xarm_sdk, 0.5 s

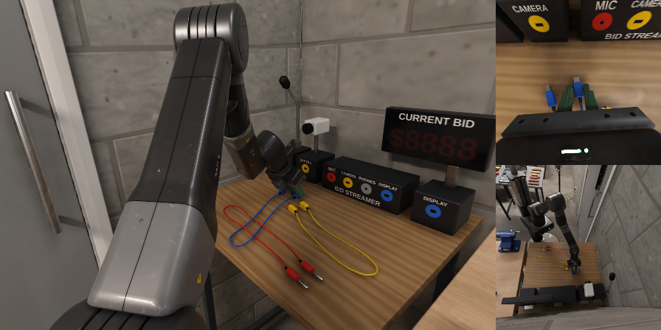R 746 -103 20, 47 -34 -81, -57 -82 1, 20. Base. Camera -74 -157 420, 91 23 -35, 23 -97 -5
arm.set_servo_cartesian([745.7, -103.2, 19.8, 179.4, -35.6, -34.5])
arm.set_gripper_position(152)
base.move(0.0, 0.0, 0.0)

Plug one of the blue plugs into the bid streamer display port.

arm.set_servo_cartesian([746.0, -102.1, 17.8, 179.9, -50.1, -35.0])
arm.set_gripper_position(121)
